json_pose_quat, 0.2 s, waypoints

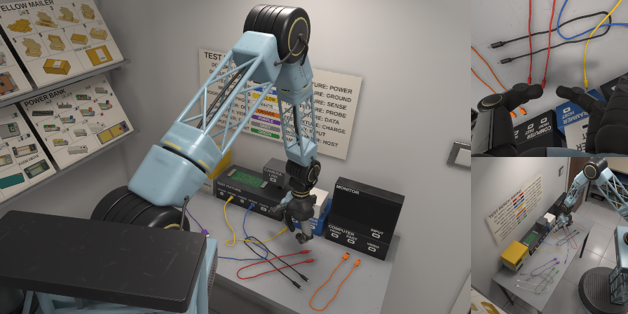R 568 -316 93, 2 -2 -100, 85 53 0, 22, tips 0 -24 158, 30 125 157, 0 22 160, -30 124 156. Base. Camera -403 -237 975, 85 12 -52, 15 -99 2
{"arm": {"position": [0.568, -0.316, 0.093], "rotation": [0.011, 0.486, 0.874, -0.004], "gripper": 0.022, "thumb": [0.000, -0.024, 0.158], "index": [0.030, 0.125, 0.157], "middle": [0.000, 0.022, 0.160], "ring": [-0.030, 0.124, 0.156]}, "base": [0.000, 0.000, 0.000]}

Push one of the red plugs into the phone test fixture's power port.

{"arm": {"position": [0.565, -0.338, 0.075], "rotation": [0.005, 0.505, 0.863, -0.003], "thumb": [0.000, -0.023, 0.158]}}
